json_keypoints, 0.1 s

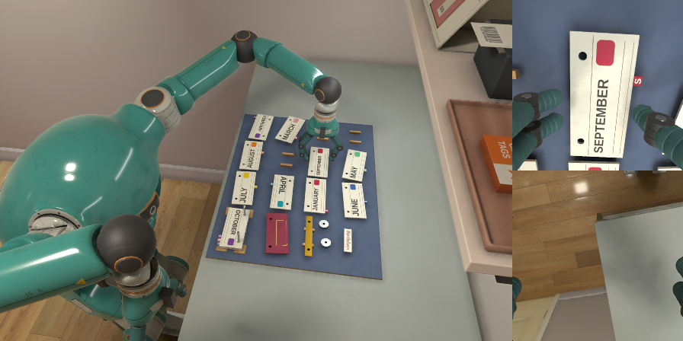R 371 -345 1073, 0 0 -100, 0 100 0, 126, tips 0 -75 146, 12 74 147, -12 74 147. L 533 369 862, 0 0 -100, 99 11 0, 58, tips 0 38 145, 12 -37 146, -12 -37 146. Base. Camera 615 -611 1754, -19 68 -70, 96 27 0
{"right": {"points": [370.9, -345.4, 1192.7, 370.9, -418.5, 1072.7, 371.0, -272.4, 1072.7], "thumb": [0.0, -74.9, 145.6], "index": [11.5, 73.6, 146.7], "middle": [-11.5, 73.6, 146.7]}, "left": {"points": [533.4, 368.9, 981.6, 571.9, 373.4, 861.5, 494.3, 364.5, 861.7], "thumb": [0.0, 38.2, 145.4], "index": [11.5, -37.1, 146.5], "middle": [-11.5, -36.9, 146.3]}, "base": [0.0, 0.0, 0.000]}

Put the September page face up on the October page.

{"right": {"points": [371.0, -345.6, 1192.6, 371.0, -418.6, 1072.6, 371.1, -272.5, 1072.6]}, "left": {"points": [533.6, 367.9, 977.6, 567.7, 371.9, 857.5, 499.1, 364.0, 857.7], "thumb": [0.0, 33.2, 145.4], "index": [11.5, -32.0, 146.4], "middle": [-11.5, -31.9, 146.3]}, "base": [-0.1, 0.1, 0.000]}
